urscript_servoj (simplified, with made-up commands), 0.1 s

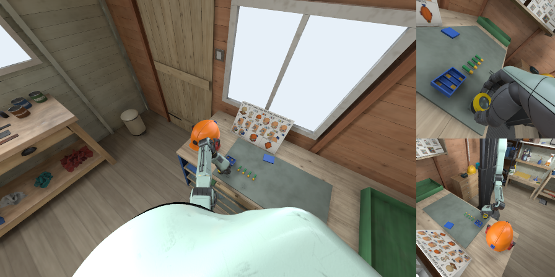R joints 37 23 63 -32 -105 119, 396 -385 67, 1 -1 -100, -94 -35 -1, 48, tips 20 21 149, 32 87 150, 8 88 150, -14 51 67. Torso joints 784. Base. Head -36 52. Camera 92 -44 978, 50 -36 -78, -59 -81 0
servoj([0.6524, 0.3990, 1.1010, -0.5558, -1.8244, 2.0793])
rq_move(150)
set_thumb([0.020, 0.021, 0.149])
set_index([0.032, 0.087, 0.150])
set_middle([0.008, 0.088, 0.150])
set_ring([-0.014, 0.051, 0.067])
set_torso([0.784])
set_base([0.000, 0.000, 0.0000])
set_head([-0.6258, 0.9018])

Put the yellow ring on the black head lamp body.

servoj([0.7003, 0.5343, 0.8772, -0.4152, -1.9037, 2.4088])
rq_move(183)
set_thumb([0.022, 0.034, 0.147])
set_index([0.030, 0.081, 0.149])
set_middle([0.008, 0.083, 0.148])
set_ring([-0.013, 0.051, 0.068])
set_head([-0.6234, 0.9018])
